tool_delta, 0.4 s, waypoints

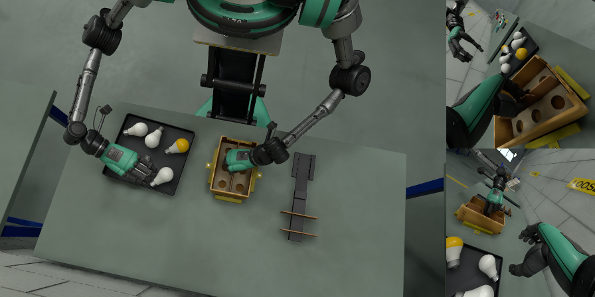R -251 912 213, 33 93 -17, 83 -37 -42, 64, tips 15 7 125, 21 86 126, 4 87 125, -12 87 122, -28 89 109. L 32 1029 244, -9 98 -19, 98 5 -19, 0, tips 15 -39 124, 23 -54 126, 6 -54 125, -11 -43 56, -22 -42 51. Base. Camera 1941, -1 96 29, 100 1 0

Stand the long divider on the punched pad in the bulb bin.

R500500500500500500501t500499500i500500500m500500500r500500500l500501500 L500500500500500500506t500503500i500497501m500496500r500500500l500500500 B500500500
